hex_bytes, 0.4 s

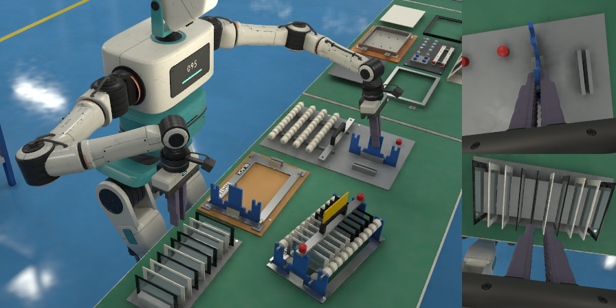R -107 942 1000, 0 100 0, -51 0 -86, 15. L 516 1043 1492, 21 97 -12, -51 0 -86, 6. Base. Camera 1116, 2 60 80, 100 -3 0

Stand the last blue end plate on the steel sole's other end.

800800800800800800E1983C87C4C6800800800FFF800800800
